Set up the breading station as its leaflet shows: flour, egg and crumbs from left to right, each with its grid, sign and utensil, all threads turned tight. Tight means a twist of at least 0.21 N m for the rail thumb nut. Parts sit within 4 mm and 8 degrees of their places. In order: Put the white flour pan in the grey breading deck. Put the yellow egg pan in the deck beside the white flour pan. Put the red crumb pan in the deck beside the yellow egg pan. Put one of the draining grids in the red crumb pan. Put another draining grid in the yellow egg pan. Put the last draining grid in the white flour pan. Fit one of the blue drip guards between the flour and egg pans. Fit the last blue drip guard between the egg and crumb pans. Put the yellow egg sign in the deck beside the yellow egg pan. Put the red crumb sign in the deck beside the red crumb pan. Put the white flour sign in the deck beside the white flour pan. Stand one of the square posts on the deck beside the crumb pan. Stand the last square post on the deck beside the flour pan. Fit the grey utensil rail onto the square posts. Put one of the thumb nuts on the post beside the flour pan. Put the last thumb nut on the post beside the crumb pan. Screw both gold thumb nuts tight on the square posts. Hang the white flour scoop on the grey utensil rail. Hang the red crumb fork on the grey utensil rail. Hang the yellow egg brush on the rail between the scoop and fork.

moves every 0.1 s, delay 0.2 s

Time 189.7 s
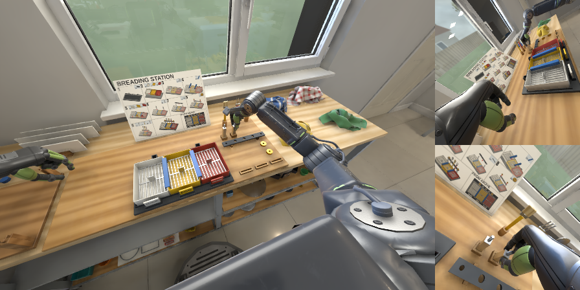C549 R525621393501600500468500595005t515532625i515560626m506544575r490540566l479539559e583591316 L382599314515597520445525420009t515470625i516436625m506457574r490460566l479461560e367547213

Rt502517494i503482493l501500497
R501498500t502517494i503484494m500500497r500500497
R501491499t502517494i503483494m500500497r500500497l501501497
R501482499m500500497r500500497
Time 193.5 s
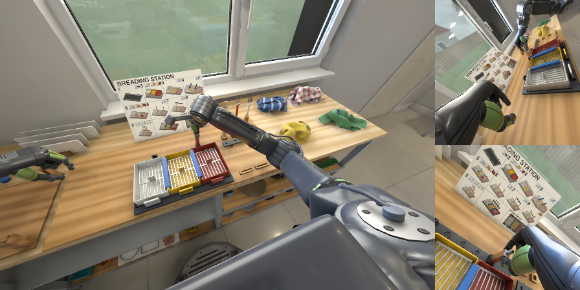C549 R480610368500600501468499595004t515534624i516559626m507545563r490543556l478542551e555592324 L382599314515597520445525420009t515470625i516436625m506457574r490460566l479461560e368547213

R501504499
R502504499
R502504499
R501504500
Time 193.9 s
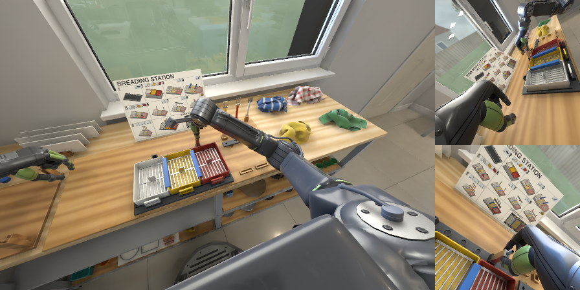C549 R480612368500600501468499595004t515534624i516559626m507545563r490543556l478542551e556594323 L382599314515597520445525420009t515470625i516436625m506457574r490460566l479461560e368547213

R501504500
R501504499
R501503499
R501503499t503516495
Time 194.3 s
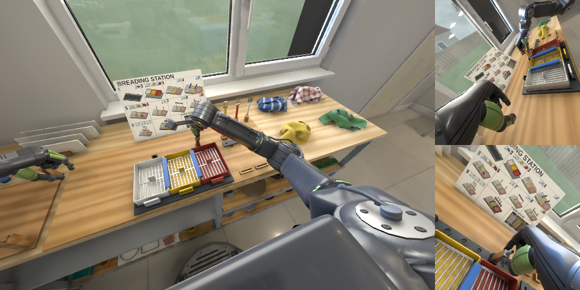C549 R480615368500600501468499595004t515534624i516559626m507545563r490543556l478542551e556595322 L382599314515597520445525420009t515470625i516436625m506457574r490460566l479461560e368547213

R501504499
R501504499
R501504500
hold
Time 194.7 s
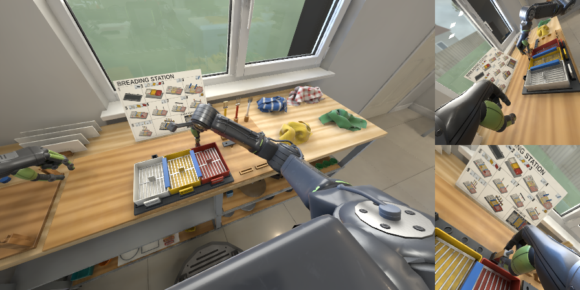C549 R480617368500600501468499595004t516533624i516559626m507545563r490543556l478542551e556596322 L382599314515597520445525420009t515470625i516436625m506457574r490460566l479461560e368547213

R502502499
R501499499
hold
hold
